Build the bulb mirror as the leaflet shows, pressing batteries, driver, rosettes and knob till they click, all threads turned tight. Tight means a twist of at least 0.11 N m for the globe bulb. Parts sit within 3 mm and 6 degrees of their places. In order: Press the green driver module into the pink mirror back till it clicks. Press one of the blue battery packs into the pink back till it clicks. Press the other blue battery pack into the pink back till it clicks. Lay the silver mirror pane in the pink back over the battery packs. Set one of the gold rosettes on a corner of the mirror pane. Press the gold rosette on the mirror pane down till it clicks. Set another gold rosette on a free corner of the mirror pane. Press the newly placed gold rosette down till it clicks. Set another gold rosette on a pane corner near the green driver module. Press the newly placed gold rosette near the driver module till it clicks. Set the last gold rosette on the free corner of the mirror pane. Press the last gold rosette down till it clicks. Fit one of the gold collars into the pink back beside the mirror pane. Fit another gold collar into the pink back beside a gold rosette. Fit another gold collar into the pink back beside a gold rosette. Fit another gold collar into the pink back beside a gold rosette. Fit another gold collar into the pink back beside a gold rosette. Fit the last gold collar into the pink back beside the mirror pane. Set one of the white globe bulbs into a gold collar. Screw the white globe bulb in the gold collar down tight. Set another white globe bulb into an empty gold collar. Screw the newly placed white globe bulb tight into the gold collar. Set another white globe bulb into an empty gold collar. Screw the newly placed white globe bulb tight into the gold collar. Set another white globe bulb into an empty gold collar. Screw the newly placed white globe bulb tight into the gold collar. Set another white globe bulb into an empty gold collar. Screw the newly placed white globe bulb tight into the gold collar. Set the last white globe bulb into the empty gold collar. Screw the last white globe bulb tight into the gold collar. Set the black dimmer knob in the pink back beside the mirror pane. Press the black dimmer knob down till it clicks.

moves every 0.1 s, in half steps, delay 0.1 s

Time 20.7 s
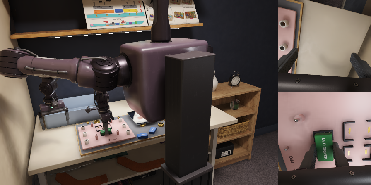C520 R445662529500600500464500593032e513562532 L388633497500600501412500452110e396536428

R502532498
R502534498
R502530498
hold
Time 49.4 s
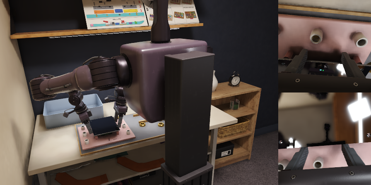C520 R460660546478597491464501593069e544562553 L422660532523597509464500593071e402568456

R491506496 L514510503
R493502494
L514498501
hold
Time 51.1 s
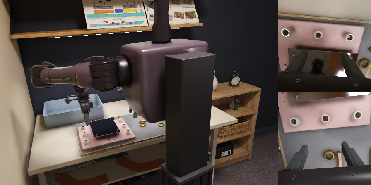C520 R488644549490599496465500594069e562550558 L419645531501600501465499594071e402556461

R593470506505500485500
R563480503503498488500 L501500496
R533490501
R510496500501500496500
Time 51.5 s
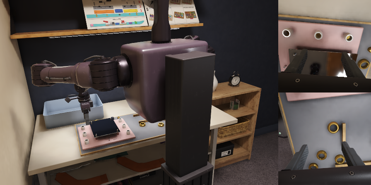C520 R506638551499600500465500593069e575544558 L419645530500600501465499594071e402555462

hold
R500500498500500500500
hold
hold
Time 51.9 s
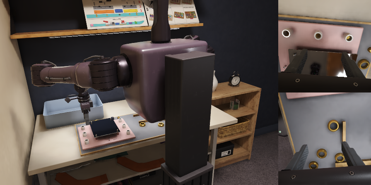C520 R506638551500600500465500594069e575544558 L419645531500600500465499594071e402555462

hold
R502498498 L502498498
L504500501
R502500500
hold
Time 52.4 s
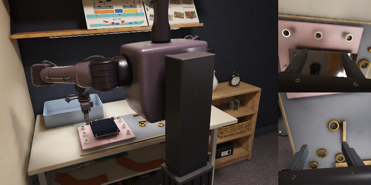C520 R507638551500600500465500594069e575544558 L419645531500600501465499594071e403555462

L502498498
hold
B500499498
B501494489
R502498498 B502487476
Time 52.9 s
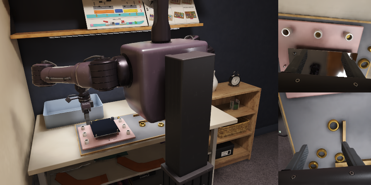C520 R507639551500600500465500594069e576544558 L419645531500600501465499594071e403555462

B503480464
B504474453
B504469443
B504465435
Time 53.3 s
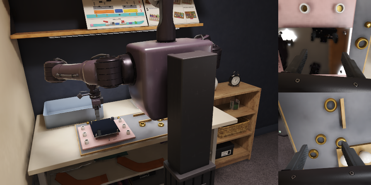C520 R525638558500600500475500597069e595544557 L436645547500600501475499597071e412555480

B504462430
L501496496500500500500 B504461427
B504461426
B504462428
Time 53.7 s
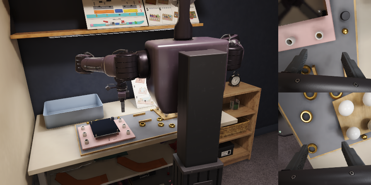C520 R564639565500600500496500600069e632544549 L474645573500600500496500600071e437555513

R501498496 B505463432
B504466439
B504471447
B503477456
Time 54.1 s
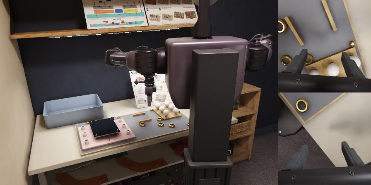C520 R603639563500600500517500599069e666544534 L518645590500600500517500599071e468555539

B502484468
B501490481
hold
hold
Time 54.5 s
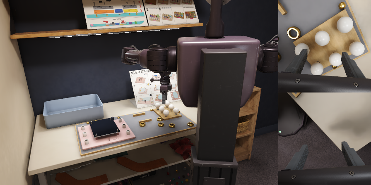C520 R622639559499600500527500596069e681544524 L540644595500600500527500596071e485555549

hold
hold
L503498497
hold
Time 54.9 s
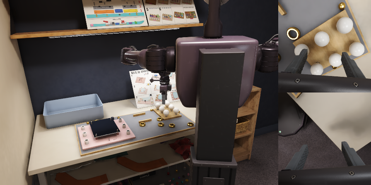C520 R621638559500600500527500596069e681544524 L539645595500600500527500596071e485555549

hold
hold
hold
L496484501500498500497e503488503
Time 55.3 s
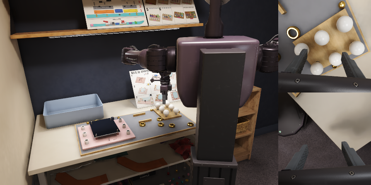C520 R622638559500600500527500596069e681544524 L539645595500600500527500596071e485555550

L486470507500494500500e503468505
L459472528500484500500e498456500
Re495502503 L431486546500474500500e498460500
L416506557500470500471e502486500
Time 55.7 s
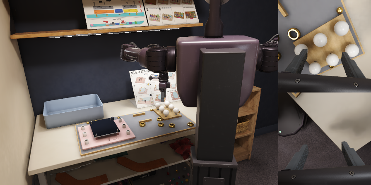C520 R622638559500600500527500596069e681544524 L535640598500600500521500598070e484548549

L418524558500470500468e509508506
L438556540500478500500
L462578524500486500500
L484570509
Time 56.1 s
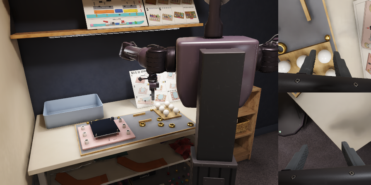C520 R622638559500600500527500596069e681544524 L518647610500600500500500600036e485549550

L498546500
L501520496
L501504496502500500500
hold
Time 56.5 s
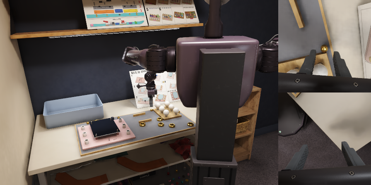C520 R622639559500600500527500596069e681544524 L516658611500600499498501600036e488555551

hold
L503516497
L505534495
L503540495
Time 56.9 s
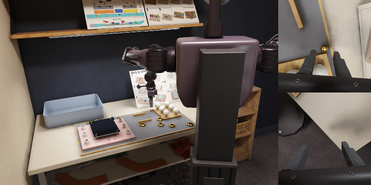C520 R622638559500600500527500596069e681544524 L516660611500600500497500600036e488556551

L500536498
L500524498
L501510496502500500464
hold
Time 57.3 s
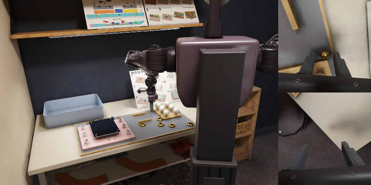C520 R622638559500600500527500596069e681544524 L517668611500600500498500600036e491561551

L500498498500500500500
L500496498
hold
hold
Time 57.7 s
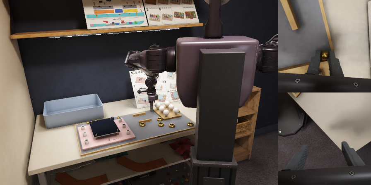C520 R622638559500600500527500596069e681544524 L517668611500600500498500600017e491561551

L500494498
L500476498
L495456493
L473442476
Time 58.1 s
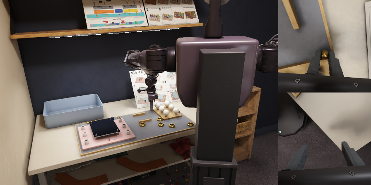C520 R622638559500600500527500596069e681544524 L517665611500600500497500600016e490560551

L445438459500498500500
L419456441e420468454
L403480430498498500500e421476442
L397492426498496500500
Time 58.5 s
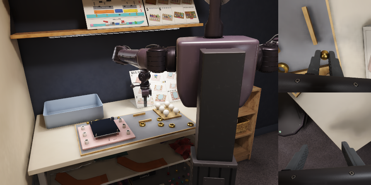C520 R622638559500600500527500596069e681544524 L503654601500600500497500600016e475552543

L397494426
L397492426500498500500
L397490426500496500500
L399490427
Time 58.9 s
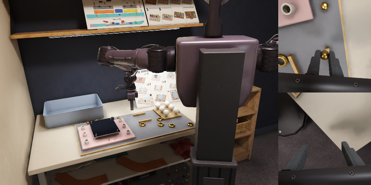C520 R622638559500600500527500596069e681544524 L479653585500600500494500600016e458550525

L399490429500498502500
L401490429500498502500
L406490432500496500500
L428492447
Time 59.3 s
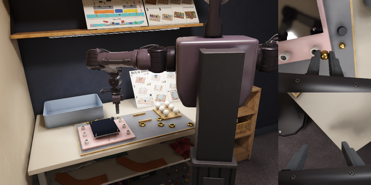C520 R622638559500600500527500596069e681544524 L457651569500600500492500600016e448550505

L452496465
L479498483
hold
hold
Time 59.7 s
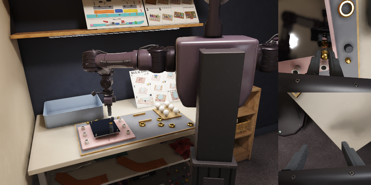C520 R622638559500600500527500596069e681544524 L448651563500600500491500600016e446550496

hold
L502502498500480500500
L502508498500460500500
L504516499502460500500
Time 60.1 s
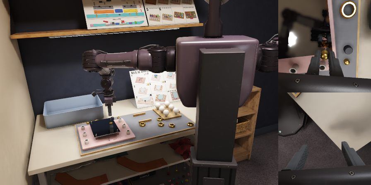C520 R622638559500600500527500596069e681544524 L448651563500600500481500598016e446550496

L504522499502470502500
L504518499500494500500
L502510498500518500500
L501504496500540500500
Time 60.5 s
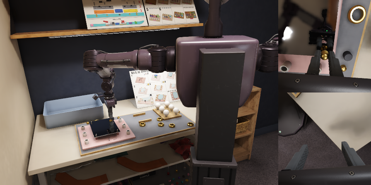C520 R622638559500600500527500596069e681544524 L448656564500600500468500595016e446550498

L501502496500558500500
L502502498500564500500
L502504498500560500500
L500506498500536500500
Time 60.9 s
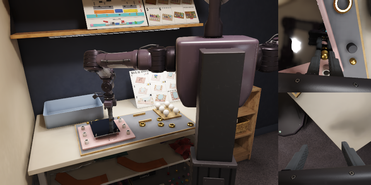C520 R622638559500600500527500596069e681544524 L448657564500600500510500599016e446550499

L500504498502512500500
hold
L503500497
hold
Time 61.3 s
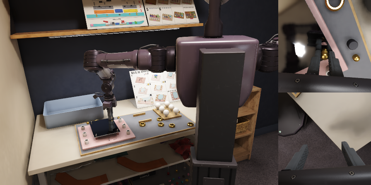C520 R622638559500600500527500596069e681544524 L448658564500600501521499598016e446550499

hold
L500500498498500500510
L500500498498500500509
hold
hold
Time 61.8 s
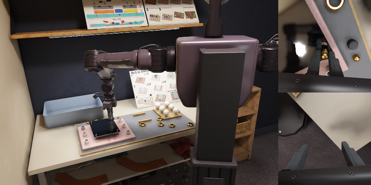C520 R622638559500600500527500596069e681544524 L448658564500600500521500598016e446550500

L503496497
L503480495
L500468492
L498474483
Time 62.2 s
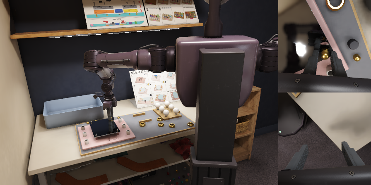C520 R622638559500600500527500596069e681544524 L448657563500600500521500598025e446550499

L496490472
L496502479
L498510489
L500512498
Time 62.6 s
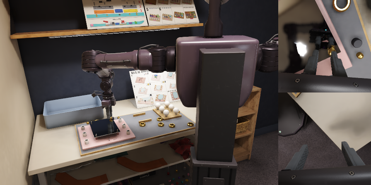C520 R622638559500600500527500596069e681544524 L448654559500600500521500598025e445550494

L502510500
L502516498
L502522498
L500528498
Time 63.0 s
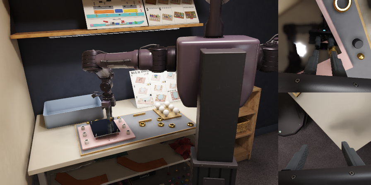C520 R622638559500600500527500596069e681544524 L447655559500600501521499598025e445550494

L500530498
hold
L500530498
hold
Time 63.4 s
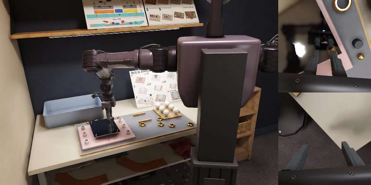C520 R622638559500600500527500596069e681544524 L447655559500600502520498598025e445550494

hold
L500512498
L502494498
L505476505498504500500
L511464517500510502503
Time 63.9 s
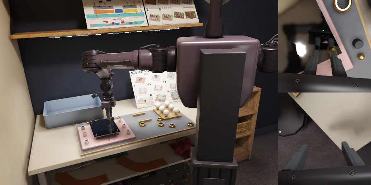C520 R622639560500600500527500596069e681544524 L447655559500600500521500598025e445550494

L529470547500524502500
L543484583500540500505
L547508596500546500500
L544526589500542500500e539506605
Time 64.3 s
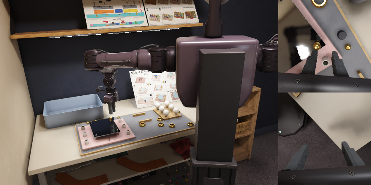C520 R622638559500600500527500596069e681544524 L453649570500600500538500592030e447550503

L527536555500526500500
L510534521502512500500
L503522497
hold
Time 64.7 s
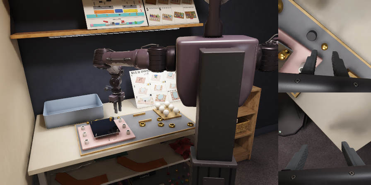C520 R622639560500600500527500596069e681543524 L459657584500600500557500582030e453552518

hold
hold
L502500500
hold
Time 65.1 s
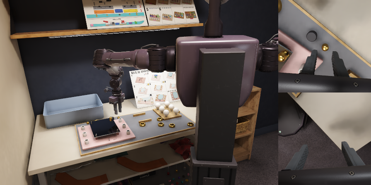C520 R622638559500600500527500596069e681543524 L459658584500600500557500582030e453552518

L500508498
L500524498
L502536498
L502540498
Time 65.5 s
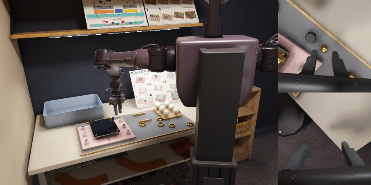C520 R622638559500600500527500596069e681543524 L458661584500600500557500582030e454553519

L501532496
L501516496
L500504498500500500470
hold
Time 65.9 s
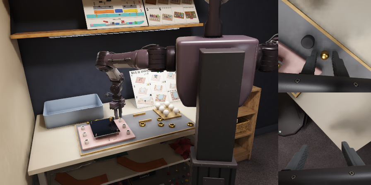C520 R622638559500600500527500596069e681543524 L458668584500600500557500582030e456556522

hold
hold
hold
hold
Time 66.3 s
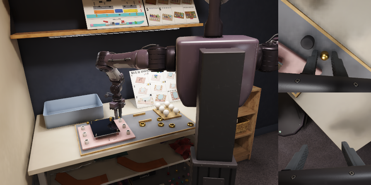C520 R622638559500600500527500596069e681543524 L458668584500600500557500582020e456556522

L503498497
hold
L502488498
L500470498
